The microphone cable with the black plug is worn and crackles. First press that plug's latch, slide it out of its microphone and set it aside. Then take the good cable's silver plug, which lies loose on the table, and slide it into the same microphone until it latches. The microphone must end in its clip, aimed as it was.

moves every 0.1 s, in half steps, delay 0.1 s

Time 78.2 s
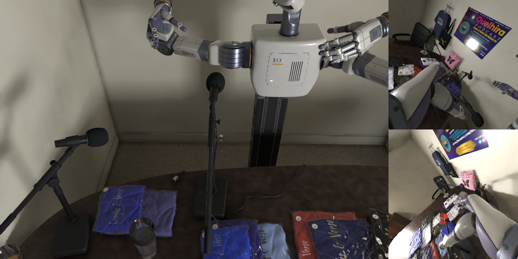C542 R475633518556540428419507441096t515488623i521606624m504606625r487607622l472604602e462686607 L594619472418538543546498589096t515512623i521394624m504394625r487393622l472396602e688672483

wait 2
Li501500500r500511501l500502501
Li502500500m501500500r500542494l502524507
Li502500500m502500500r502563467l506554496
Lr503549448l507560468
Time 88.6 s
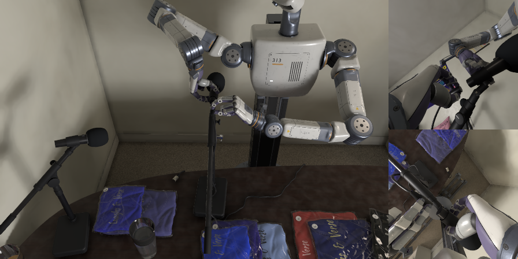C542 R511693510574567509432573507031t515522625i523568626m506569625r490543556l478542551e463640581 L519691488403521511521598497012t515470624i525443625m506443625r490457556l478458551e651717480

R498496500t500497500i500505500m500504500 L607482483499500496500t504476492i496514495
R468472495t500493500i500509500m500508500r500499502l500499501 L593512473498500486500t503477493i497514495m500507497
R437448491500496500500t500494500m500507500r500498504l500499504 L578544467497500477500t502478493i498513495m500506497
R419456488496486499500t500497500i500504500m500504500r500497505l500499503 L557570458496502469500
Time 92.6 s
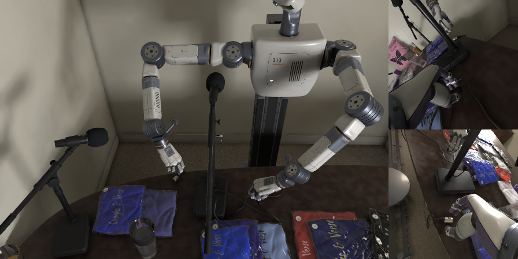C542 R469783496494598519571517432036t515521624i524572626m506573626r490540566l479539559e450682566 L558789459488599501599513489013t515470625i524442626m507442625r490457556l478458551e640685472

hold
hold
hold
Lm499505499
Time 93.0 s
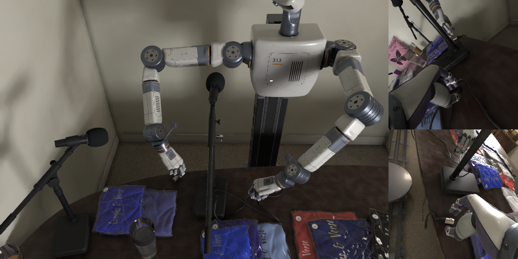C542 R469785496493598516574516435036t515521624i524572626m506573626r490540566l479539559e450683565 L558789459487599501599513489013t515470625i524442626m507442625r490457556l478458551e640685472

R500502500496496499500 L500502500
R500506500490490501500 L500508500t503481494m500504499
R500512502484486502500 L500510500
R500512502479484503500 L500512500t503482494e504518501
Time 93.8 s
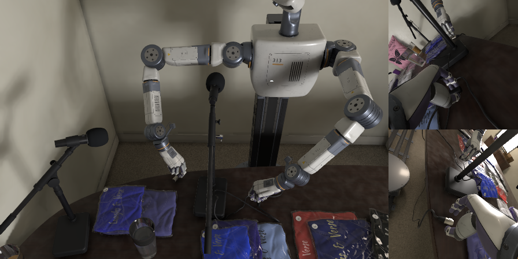C542 R469789495489599495584506446036t515521624i524572626m506573626r490540566l479539559e450682566 L558792459488599501599513489013t515470624i524442626m507441626r490457556l478458551e641689472

R500514500484486502500 L500514500e502516502
R498512498 L500512500e500512502
R499510494 L500510500e498510502
R499514496 L500514500e498512502
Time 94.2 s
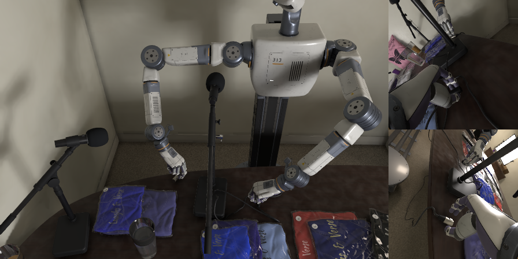C542 R469791495489599487587503451036t515521624i524572626m506573626r490540566l479539559e450683565 L558794459488599501599513489013t515470624i524442626m507441626r490457556l478458551e641692473

R499512496 L500510498e500508502
R501512496 L500512500e500512502
R501510496 L500510500e502510502
R501512496 L500512500e502514502
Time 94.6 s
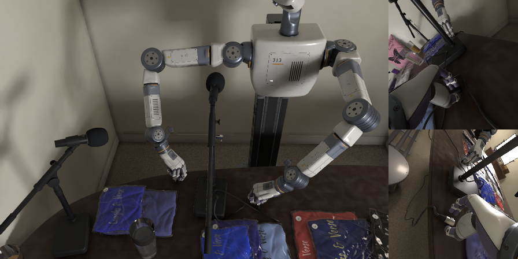C542 R469793494489599487587503451036t515521624i524572626m506573626r490540566l479539559e450685564 L558796458488599501599513489013t515469624i524442626m507441626r490457556l478458551e641694473

R499512496 L500512500e502516502
R500498500 L500500500e500498500
hold
L500500500
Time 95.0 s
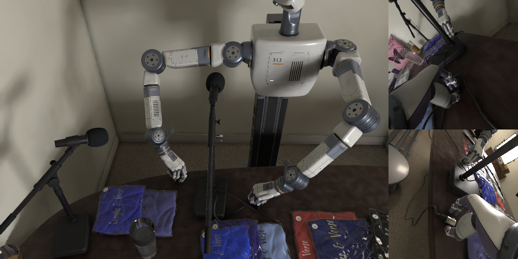C542 R468794494489599487587503451036t515521624i524572626m506573626r490540566l479539559e450686564 L558796458488599501599512489013t515470624i524443626m507441626r490457556l478458551e641694473

hold
hold
hold
R500508500t500501500i500499500m500499500 L500500500t503486496i498509497
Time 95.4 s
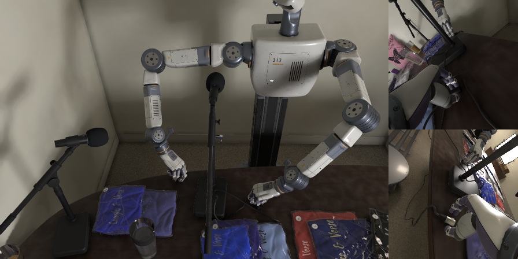C542 R469794494489599487587503451036t515521624i524572626m506573626r490540566l479539559e450686564 L558796458488599501599513489013t514470624i524443626m507441626r490457556l478458551e641694473

R500516500t500505499i500496499m500497499r500500499 L500498500t501495499i499503499m500502500
R500520500t500504500i500497500m500497500 Lt500501500i500499500m500499500
R500516500t500505499i500497499m500497499 L500498500t500503500i500497500m500497500
R500510500t500502500i500496500m500496500 Lt500505500i500495500m500495500
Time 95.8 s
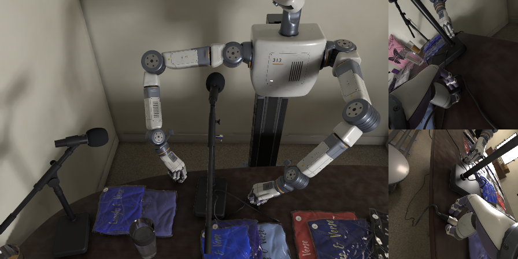C542 R469797494489599487587503451029t515525624i524569625m506569625r490540566l479539559e450687563 L558796459488599501599513489017t514472625i523441626m507440626r490457556l478458551e641694473

Rt500503500i500496500m500495500 L500498500t500509499i500489499m500489499r500501502l500501501
Ri500497501r500500501 L500490500t500508499m500491499r500502506l501502505
Rt500503500i500496500m500495500 L500480500t500504500i500494500m499495500r500502504l500502504
Rt500503500i500495500m500495500 L500470500t501500500r500502506l501502505
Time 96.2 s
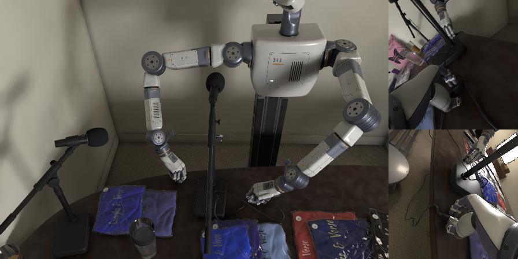C542 R469797494489599487587503451021t515528624i524565626m506564625r490540566l479539559e450688562 L558794458487599501599513489036t514480624i523430625m507430625r490459560l478460555e642692473

Rt500503500i500494499m500495500 L500464500r500501505l501501504
Rt500501500i500495500m500499500 L498458500l501500504
Rt500499500i500499500m500499500 L498458500r500500502l500500502
Rt500506498i499498499m500497498r500500499 L500474500r500500501
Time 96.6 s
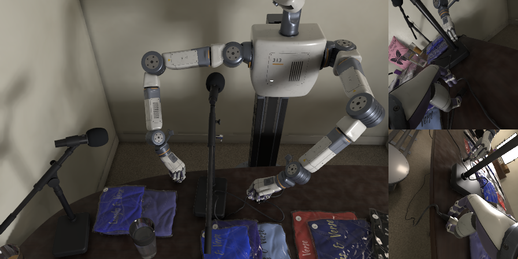C542 R469797494489599487587503451017t515528624i524560626m506561626r490540566l479539559e450688562 L558787459487599501599513489035t515479624i523430626m506430626r490460565l479461559e642685472

Rt501513496i499496498m500494497r500500497l500500498 L500490500t500497501r500500501
Rt501516496i499493498m499493497l501500497
Rr500500497
Ri499493498r500500497l501501497
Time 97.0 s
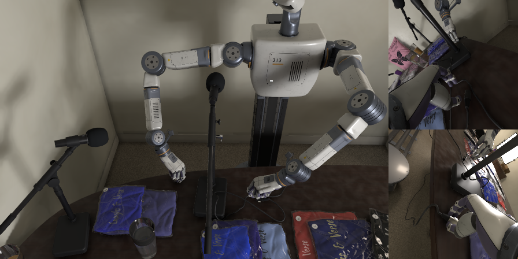C542 R469797494489599487587503451014t515531624i524560625m506560625r490540563l479539557e450688562 L558785458487599501599513489032t515477625i523430626m506430626r490460566l478461559e642684472

Rr500500497
Rr500500497l500500498
Rr500500497l500500498
R500488500t502517495i499492497m500492497l500500498 L501488504502500502500t500504500i500496500m500496500
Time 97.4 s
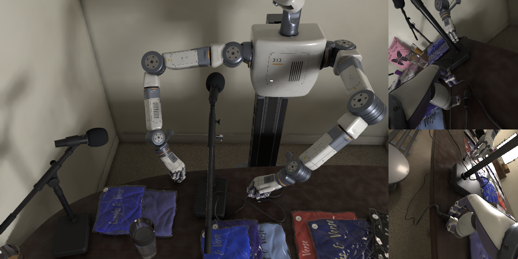C542 R469797494489599487587503451014t515531624i524560625m506560625r491540560l479539554e450688562 L558785459487599501599513489032t515476625i523430626m506430626r490460566l478461559e642684472

R500448500t502518494i499491497m500491497r500501498l500501498 L500454516502502512500
R500406498500504500500t502519494i498490497m500490497 L500416528503502523500
R502388498507514497500m500490496r499501498l500501499 L502398541504500531500
R504394499515528494500r499501499l500501499 L503396549505500537500
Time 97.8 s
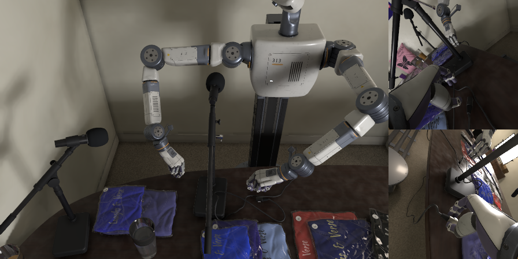C542 R469783494489599489585503448014t515531624i523559625m507559625r490541557l479540552e450679569 L557772463475597503596525488040t515480625i523426626m506426626r490460566l478461559e654681472

R502412498522538489500t502520493m499491496 L501402553504500539500
R501428496524544487500 L499402550504500539500
R501438496524546487500t501520493r500502499l500501500 L499402550505500537500
R503440496524548487500 L499402550506502539500
